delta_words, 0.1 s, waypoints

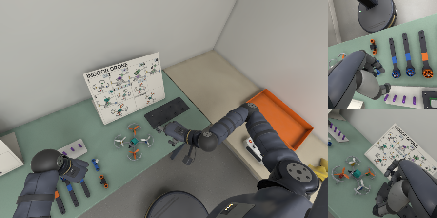R 111 682 296, -27 95 14, -77 -30 56, 32, tips 16 14 108, 16 79 109, 6 44 74, -9 40 66, -21 39 59. L -260 723 146, -44 82 37, -77 -55 31, 16, tips 15 -25 124, 15 -69 126, 7 -43 74, -10 -40 66, -21 -39 59. Base. Camera 845, 14 83 55, 99 -16 0

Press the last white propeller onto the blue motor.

done
